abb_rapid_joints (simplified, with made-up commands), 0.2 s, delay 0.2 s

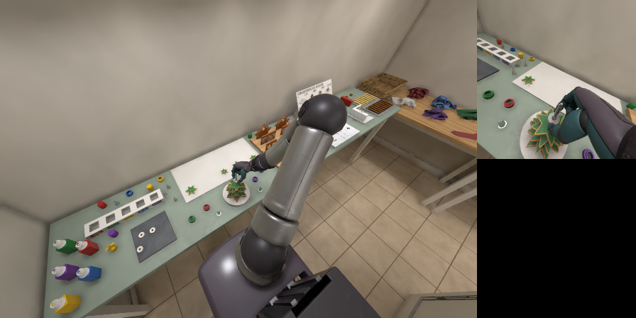R joints 64 47 23 115 -118 -29 72, 422 -149 160, -6 37 -93, 99 16 0, 10, tips 15 30 124, 15 66 125, 7 45 62, -10 43 55, -22 42 51. Torso joints 847. Base. Camera 7 109 889, 55 -36 -76, -55 -84 0
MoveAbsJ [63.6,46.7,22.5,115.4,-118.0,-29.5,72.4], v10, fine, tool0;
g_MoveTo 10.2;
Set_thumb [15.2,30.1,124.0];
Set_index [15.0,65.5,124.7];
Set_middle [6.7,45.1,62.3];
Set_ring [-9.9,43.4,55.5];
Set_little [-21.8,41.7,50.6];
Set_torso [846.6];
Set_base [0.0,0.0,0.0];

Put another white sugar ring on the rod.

MoveAbsJ [64.5,51.1,23.5,114.4,-116.2,-27.0,68.0], v100, fine, tool0;
g_MoveTo 0.0;
Set_thumb [14.9,39.9,121.8];
Set_index [16.4,56.2,122.1];
Set_middle [6.8,45.2,62.3];
Set_ring [-10.0,43.7,55.3];
Set_little [-21.1,40.9,51.2];
Set_torso [847.9];
